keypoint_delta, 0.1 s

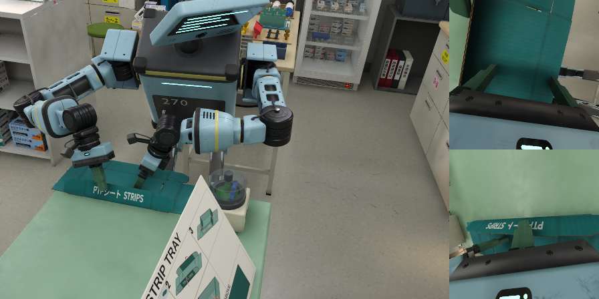R -310 778 932, 29 90 -33, -94 34 9, 0. L -208 806 1019, -41 91 10, 20 -2 98, 109. Base. Camera 824, 3 56 83, 100 -6 0

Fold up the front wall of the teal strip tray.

R503507516496493479496493478 L499505497503498509502504500
